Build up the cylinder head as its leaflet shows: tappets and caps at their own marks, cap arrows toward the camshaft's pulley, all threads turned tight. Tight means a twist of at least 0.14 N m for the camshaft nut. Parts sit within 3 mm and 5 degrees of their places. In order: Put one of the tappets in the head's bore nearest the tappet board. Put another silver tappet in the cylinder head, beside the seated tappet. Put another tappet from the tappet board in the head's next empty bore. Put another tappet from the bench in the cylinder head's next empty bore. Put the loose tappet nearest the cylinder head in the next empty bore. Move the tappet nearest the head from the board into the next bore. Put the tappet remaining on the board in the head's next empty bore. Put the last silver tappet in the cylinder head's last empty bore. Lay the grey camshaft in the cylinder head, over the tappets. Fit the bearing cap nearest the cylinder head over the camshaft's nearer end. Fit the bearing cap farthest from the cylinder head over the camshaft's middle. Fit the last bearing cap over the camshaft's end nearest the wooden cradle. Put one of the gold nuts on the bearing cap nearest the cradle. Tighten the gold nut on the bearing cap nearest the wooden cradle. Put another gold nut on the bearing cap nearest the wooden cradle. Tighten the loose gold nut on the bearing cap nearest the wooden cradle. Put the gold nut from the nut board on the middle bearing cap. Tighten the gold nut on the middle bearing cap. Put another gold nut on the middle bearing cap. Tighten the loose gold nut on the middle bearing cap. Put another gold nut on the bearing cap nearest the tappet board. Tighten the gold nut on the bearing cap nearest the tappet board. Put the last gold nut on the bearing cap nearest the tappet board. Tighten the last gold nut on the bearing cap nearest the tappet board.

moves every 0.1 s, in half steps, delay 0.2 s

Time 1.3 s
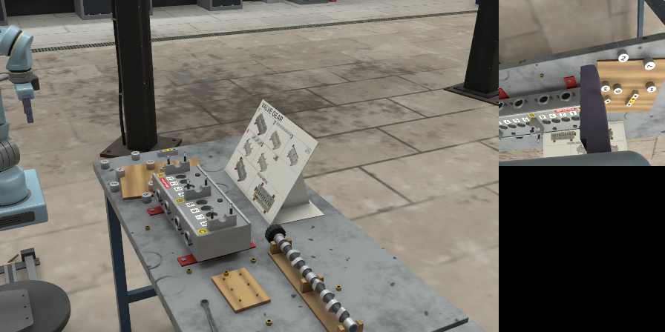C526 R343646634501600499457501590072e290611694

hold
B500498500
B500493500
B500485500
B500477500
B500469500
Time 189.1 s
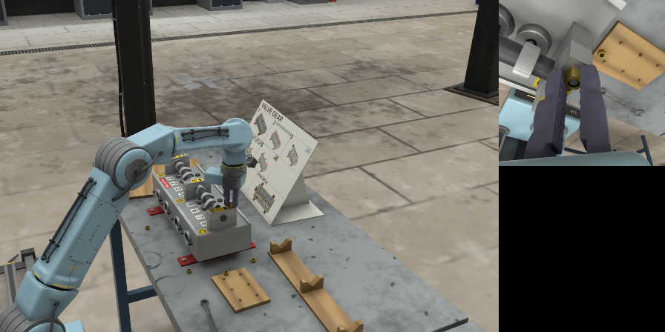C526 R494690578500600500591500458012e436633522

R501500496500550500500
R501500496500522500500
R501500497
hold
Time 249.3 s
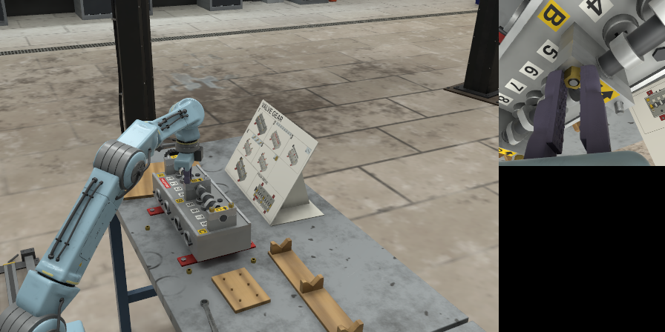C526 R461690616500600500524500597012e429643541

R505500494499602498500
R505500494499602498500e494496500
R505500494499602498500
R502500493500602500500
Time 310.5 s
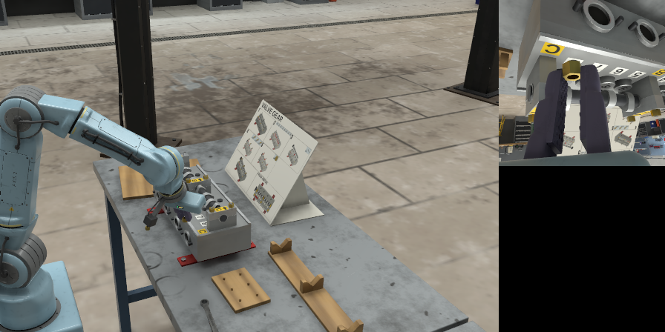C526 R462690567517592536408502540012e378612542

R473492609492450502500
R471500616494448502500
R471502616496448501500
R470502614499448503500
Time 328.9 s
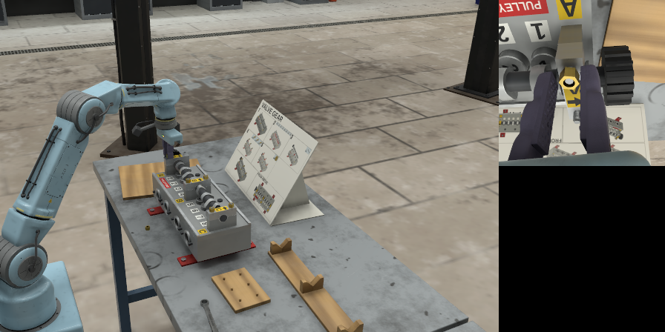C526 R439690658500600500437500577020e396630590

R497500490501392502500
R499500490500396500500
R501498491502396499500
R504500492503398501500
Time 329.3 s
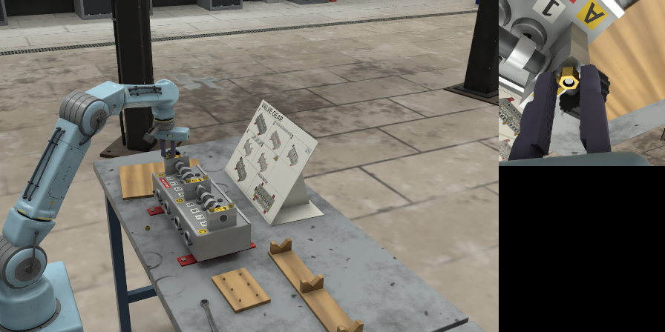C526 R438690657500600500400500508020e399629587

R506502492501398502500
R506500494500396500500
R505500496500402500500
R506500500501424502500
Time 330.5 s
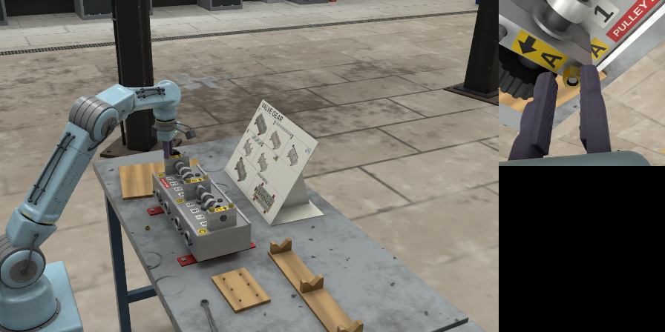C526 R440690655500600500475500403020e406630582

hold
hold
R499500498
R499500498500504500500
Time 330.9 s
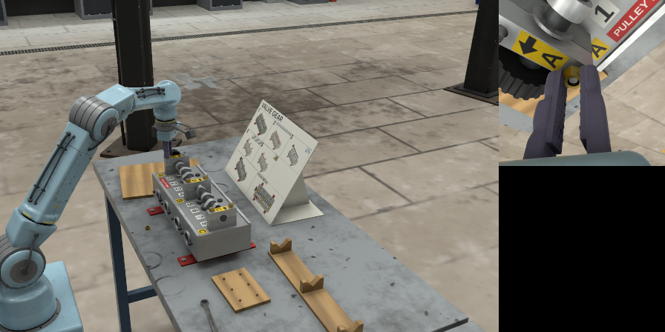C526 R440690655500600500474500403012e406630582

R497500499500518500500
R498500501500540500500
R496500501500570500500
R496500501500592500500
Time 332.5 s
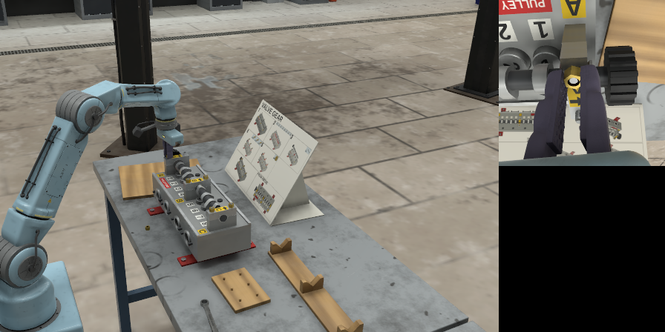C526 R440690658500600501452500588012e395629590

R506500498500606500500
R506500498500608500500
R505500496497610499500
R505500494497608499500
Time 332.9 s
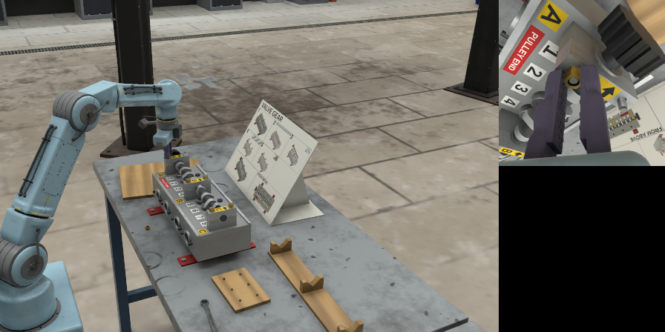C526 R441690658500600500531500595012e392630594

R503500495500608500500
R503500495500610500500
R502498493499606498500
R500498494499608498500
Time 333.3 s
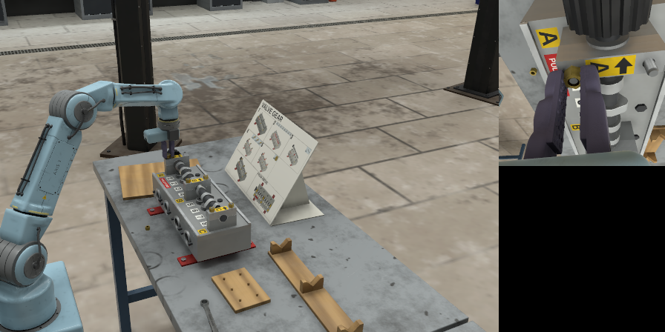C526 R442690657500600500591500542012e388631597

R500498494499610498500
R498498494499606498500
R498498494499588498500e485500507
R499498496499562498500
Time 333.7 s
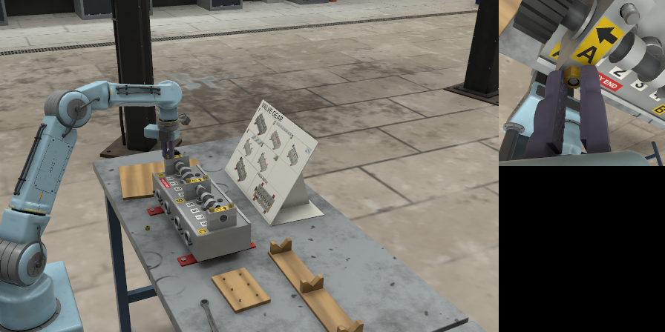C526 R442690656500600500593500463012e384631600

R499498498500532500500
R499498498500512500500
hold
hold
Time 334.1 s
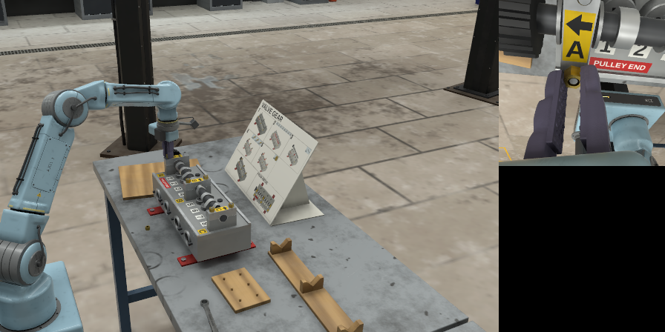C526 R441690656500600500571500430012e382631601

R502498499500500500510
R502498499500500500508
hold
hold
R499500498500494500500
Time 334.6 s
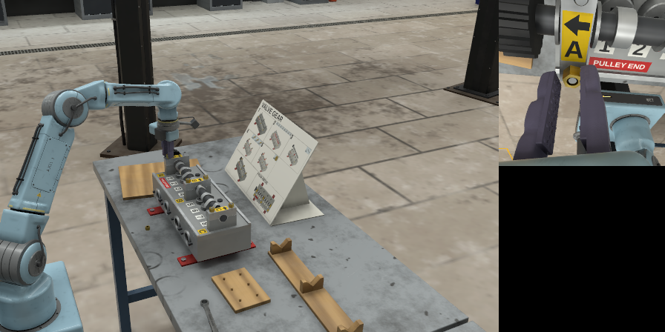C526 R442690655500600500571500429020e382631601

R503500497500478500500
R506500498500456500500
R508502504500426500500
R504502507501402502500
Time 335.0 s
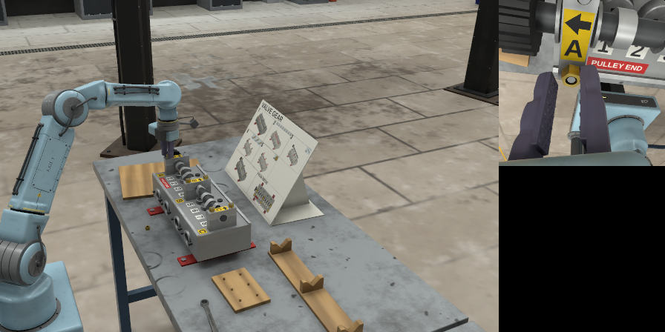C526 R442690655500600500576500435020e382631601

R503500510501394502500
R501498510500392500500
R497500509500390500500
R496500508501392502500
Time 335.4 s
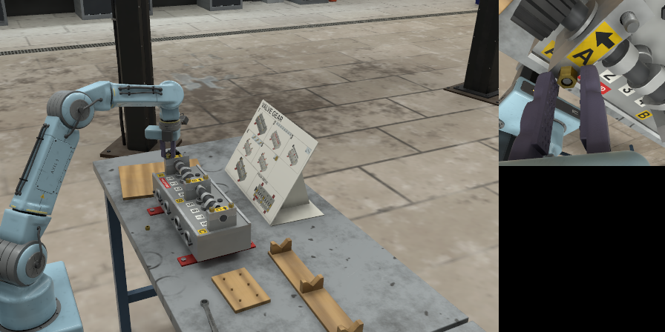C526 R443690656500600500600500495020e387631598

R494500508501390502500
R494500508500394500500
R492500507500392500500
R492500502501392502500
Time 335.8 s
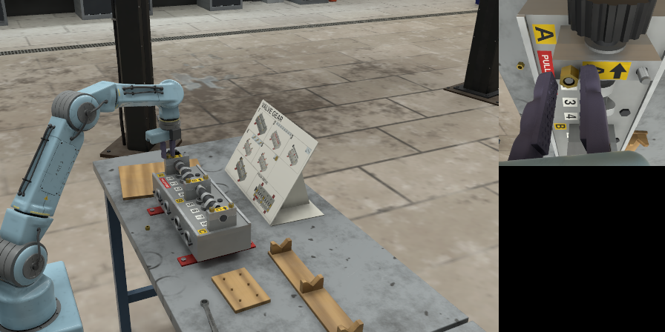C526 R442690658500600500571500570020e391631596

R492500500501390502500
R489500499500392500500
R489500497500392500500
R492500496501394502500
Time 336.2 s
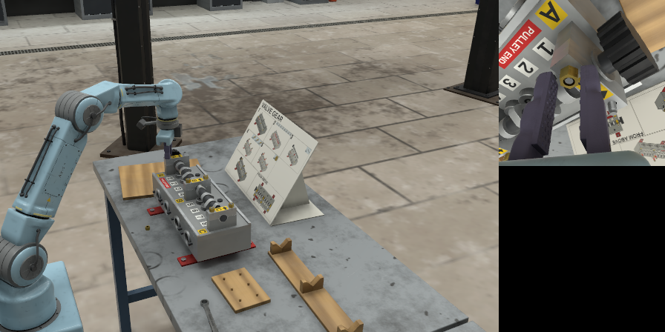C526 R441690659500600500497500600020e394630593

R494502495501394502500
R494502494500392500500
R495498491500392500500
R497498490501390502500
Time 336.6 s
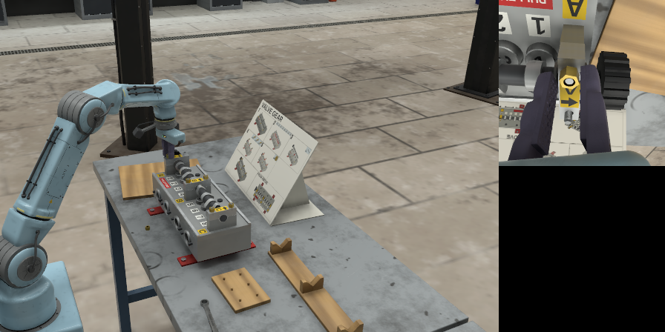C526 R439690658500600500425500566020e397630590

R499500490501394502500
R501500491502396499500
R502500493502398499500
R504500492501396502500
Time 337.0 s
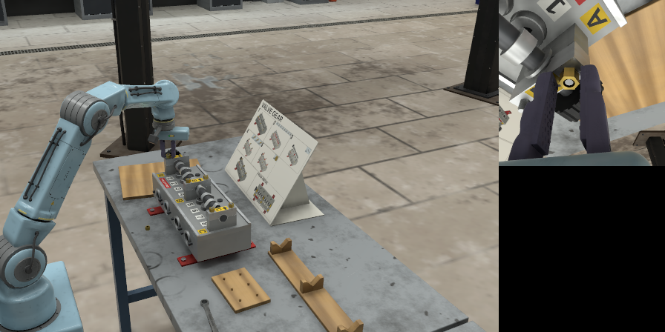C526 R438690656500600500400500491020e400629586

R506500492501396502500
R506500494501400502500
R506500498500420500500
R506500505500448500500
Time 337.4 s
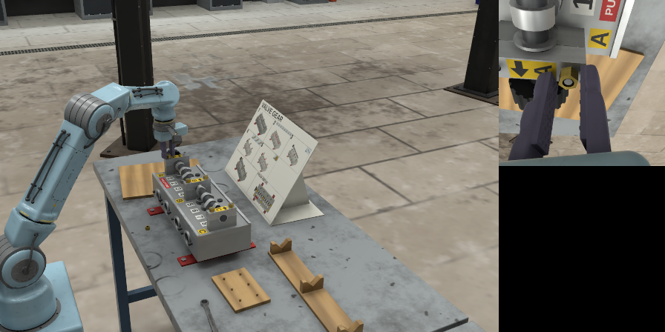C526 R439690655500600500435500424020e403629582

R503500503501472502500
hold
hold
hold
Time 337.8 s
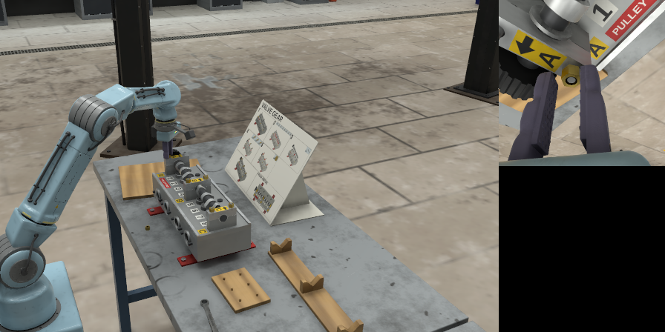C526 R440690655500600500474500403020e406630582

R501500502500500500480
hold
R500500500
hold
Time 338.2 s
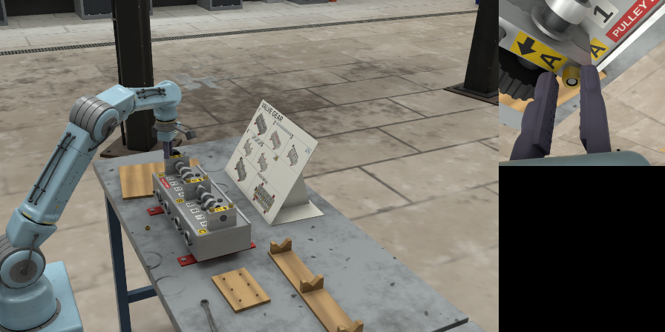C526 R440690655500600500475500403016e406630582

hold
hold
R499500498500508500500
R498500501499526498500
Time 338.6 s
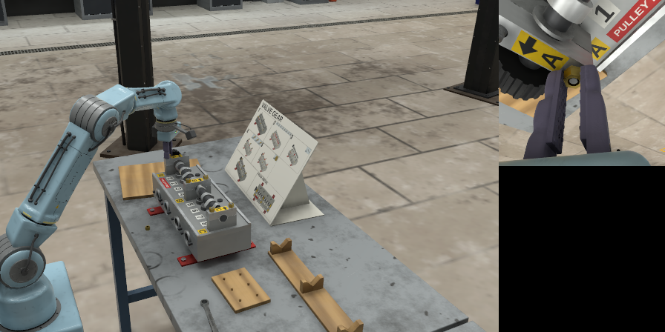C526 R440690655500600500475500403012e406631582

R498500501499550498500
R496500501500578500500
R497500503500596500500
R497500503497602499500
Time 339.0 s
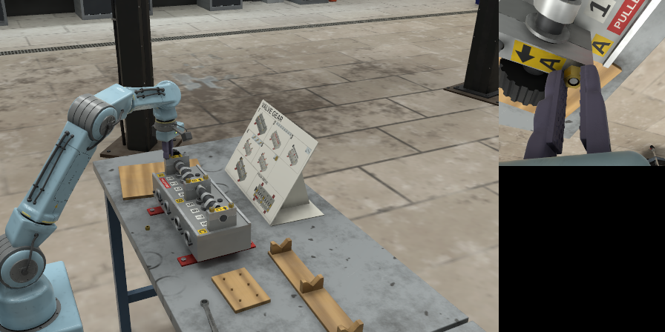C526 R440690655500600500449500414012e405630582

R497500503497602499500
R499500504497602499500
R499500504497602499500
R501500504499606498500
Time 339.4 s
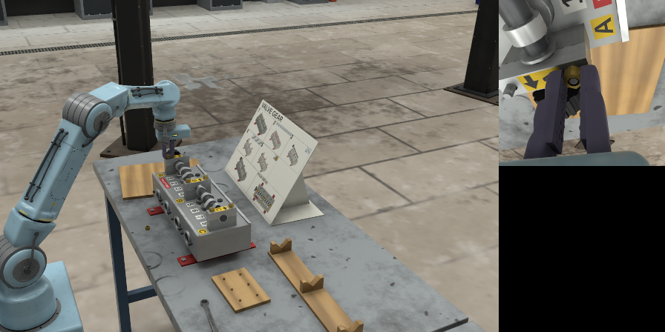C526 R439690656500600500404500473012e401629585

R501500504499608498500
R503500503497608499500
R503500503498608501500
R505500503500608500500
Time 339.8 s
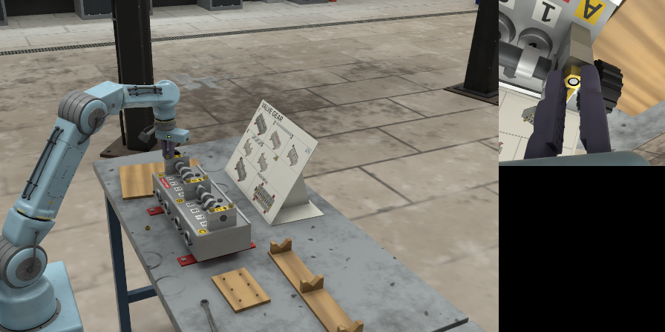C526 R439690657500600500414500550012e397629588

R504500501499608498500
R504500501497608499500
R506500500498608501500
R506500498500608500500
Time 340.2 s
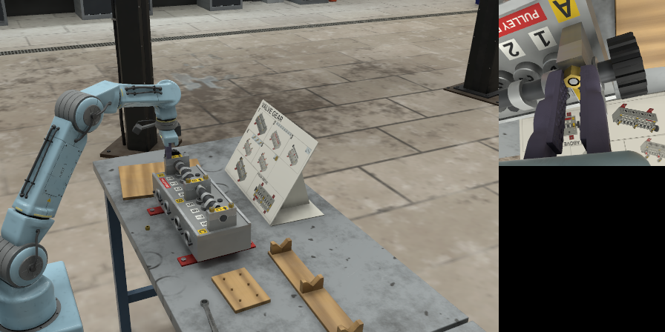C526 R440690658500600500478500598012e394630592

R505500496499606498500
R505500496497608499500
R505500494498610501500
R503500495500608500500
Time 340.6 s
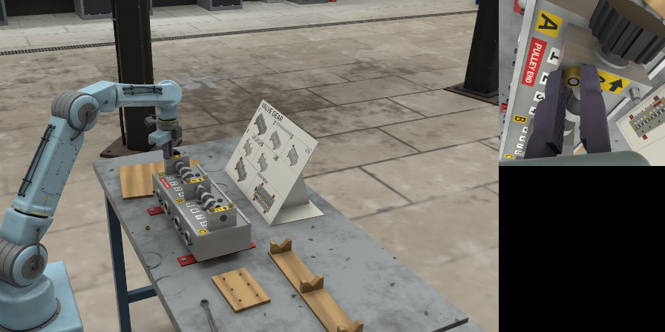C526 R441690658500600500556500583012e391630595

R502500493499610498500
R502500493499610498500
R500500494499608498500
R500500494499608498500e484500509
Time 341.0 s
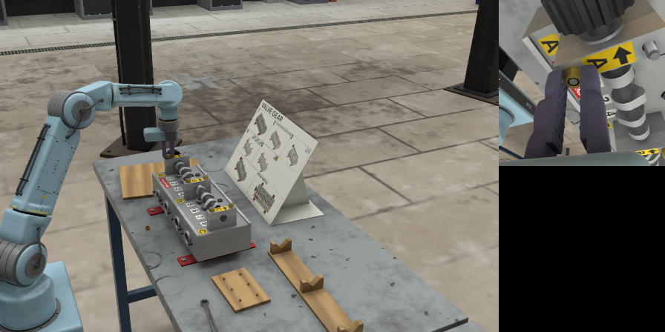C526 R442690657500600500599500515012e387631598

R498498494499602498500
R499498496499578498500
R499498496500550500500
R499498498500524500500
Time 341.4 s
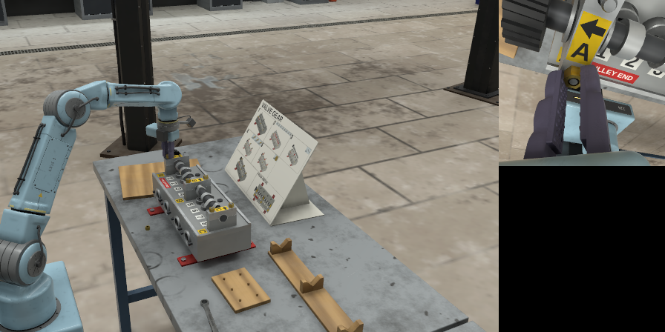C526 R442690656500600500581500442012e383631600

hold
hold
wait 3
R501498497
hold
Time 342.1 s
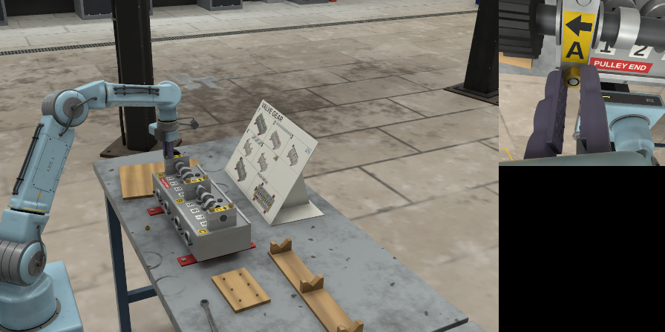C526 R441690656500600500571500430012e382631601

hold
R501498497500500500510
R501498497500500500508
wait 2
R500500500500496500500
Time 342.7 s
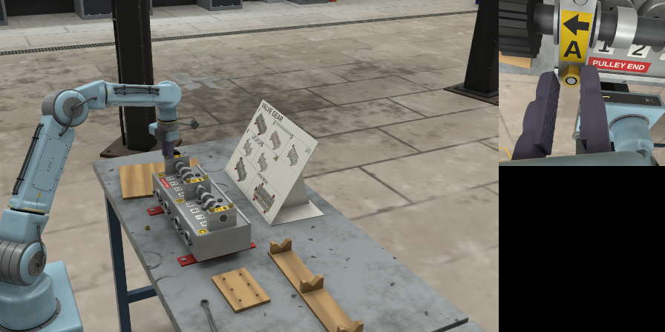C526 R442690655500600500571500430020e382631601

R504500499500482500500
R506500498500460500500
R505500503500428500500
R504500507500404500500
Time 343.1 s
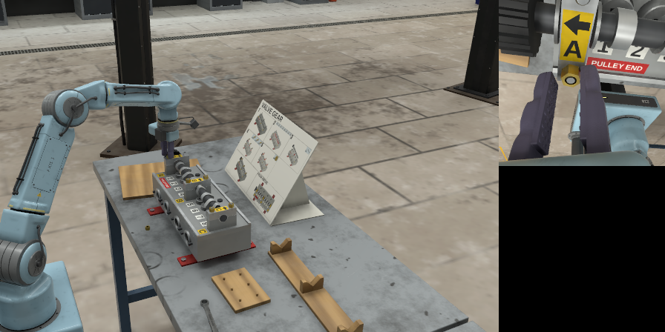C526 R442690655500600500575500434020e382631601

R503500510501394502500
R501500510501392502500
R499500509501390502500
R496500508500392500500
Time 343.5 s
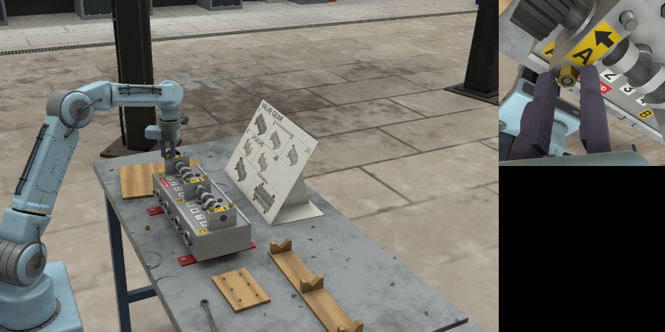C526 R443690656500600500600500493020e387631598

R494500508500394500500
R492500509501390502500
R494500506501392502500
R492500502500394500500
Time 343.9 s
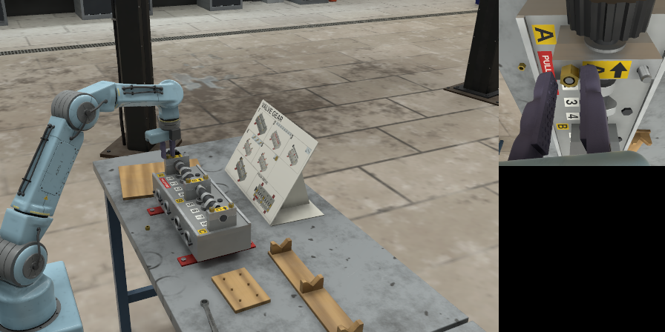C526 R442690658500600500573500568020e391631596

R490500501500392500500
R489502499501392502500
R491502499501390502500
R492500496500392500500
